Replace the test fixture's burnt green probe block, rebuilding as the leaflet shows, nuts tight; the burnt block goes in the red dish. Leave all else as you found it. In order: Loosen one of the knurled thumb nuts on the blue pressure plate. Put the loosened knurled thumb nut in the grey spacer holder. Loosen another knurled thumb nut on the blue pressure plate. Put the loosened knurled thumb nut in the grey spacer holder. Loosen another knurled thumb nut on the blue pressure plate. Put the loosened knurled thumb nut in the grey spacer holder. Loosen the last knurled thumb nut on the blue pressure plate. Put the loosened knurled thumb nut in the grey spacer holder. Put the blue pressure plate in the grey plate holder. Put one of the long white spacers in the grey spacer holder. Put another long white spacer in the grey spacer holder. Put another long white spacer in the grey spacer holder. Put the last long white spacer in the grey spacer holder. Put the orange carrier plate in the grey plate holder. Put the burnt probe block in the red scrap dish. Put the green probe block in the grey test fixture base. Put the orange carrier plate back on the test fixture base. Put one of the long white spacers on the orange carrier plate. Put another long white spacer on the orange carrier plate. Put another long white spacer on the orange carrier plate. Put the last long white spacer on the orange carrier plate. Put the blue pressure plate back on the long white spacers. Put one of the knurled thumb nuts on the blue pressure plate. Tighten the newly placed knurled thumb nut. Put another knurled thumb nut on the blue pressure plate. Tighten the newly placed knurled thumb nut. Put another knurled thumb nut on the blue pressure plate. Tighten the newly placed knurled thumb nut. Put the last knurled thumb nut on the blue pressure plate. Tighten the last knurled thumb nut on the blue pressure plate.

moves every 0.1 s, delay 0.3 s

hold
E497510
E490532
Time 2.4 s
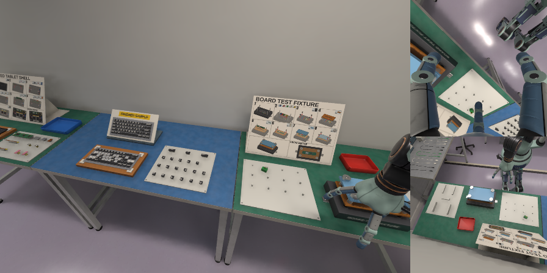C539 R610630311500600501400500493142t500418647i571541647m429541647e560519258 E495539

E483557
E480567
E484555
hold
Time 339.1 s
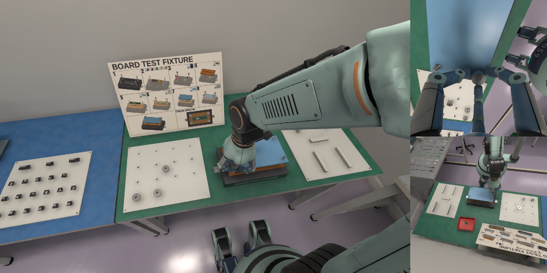C556 R522633309500600500490500400035t500474646i522513646m477512646e546508254 E490556

Rt500504500i496498500m499501500
Rt500500501i499500500m501500500
Rt500505498i492495496m508496497
Rt500512494i483490490m518490491
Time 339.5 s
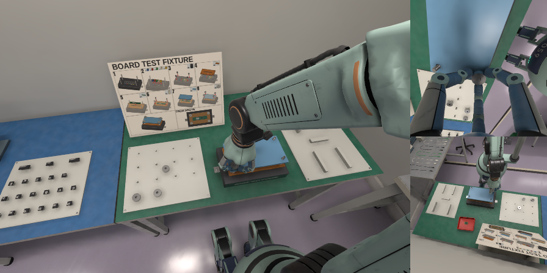C556 R522633309500600500490500400025t500480646i518510647m482510646e546508254 E490556

R500500500500504500500t500514493i481489489m519489490
R500500500500525500500m517490490
R500500500500547499500t500512494
R500499500500558499500t500513493i481490489m517489489
R500499500500560500500t500515492i479489487m520487487
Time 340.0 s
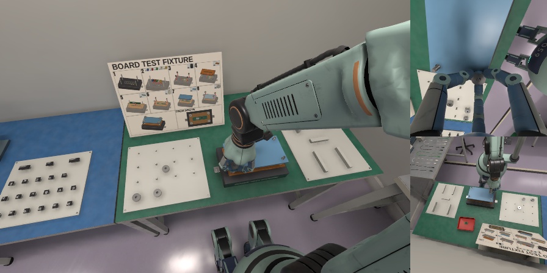C556 R522634309500600500483500401021t500482646i516509646m484510646e546508254 E490556

R500500500500559500500t500517491i476487485m522486486
R500499500500559499500t500518491i475487484m522485485
R500499500500558499500t500518490
R501499500500559499500
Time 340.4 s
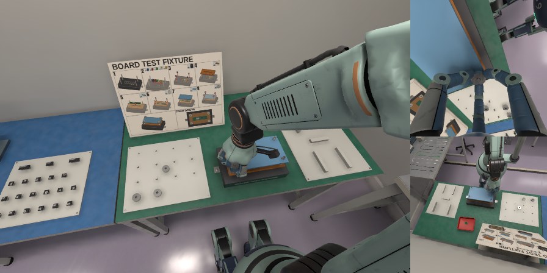C556 R522634309500600500421500439021t500482646i516509646m485510646e546508254 E490556

R501499500500561500500
R500499500501560500500
R500499500500559499500
R500499500500560499500
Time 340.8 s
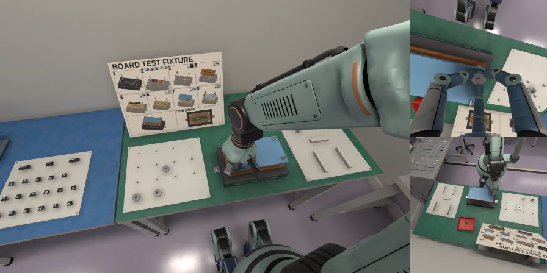C556 R522634309500600500406500534020t500482645i516510646m485510645e546508254 E490556

R501499500500559500500
R501499500500559500500
R500499500500559500500
R500499500500559499500
